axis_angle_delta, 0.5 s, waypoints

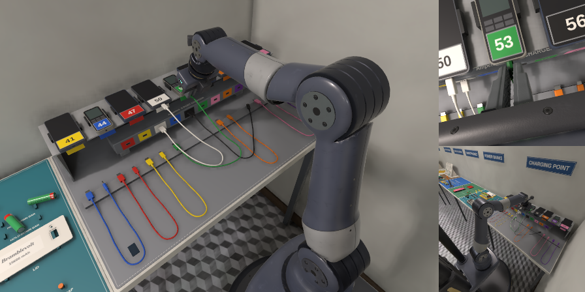R 621 -53 135, 52 -1 -85, -3 -100 0, 7. Base. Camera 59 309 597, 52 -44 -73, -66 -75 -2

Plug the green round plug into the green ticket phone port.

position: 0.5 -0.1 -0.1; gripper: 0.0
base: -0.1 0.0 0.0
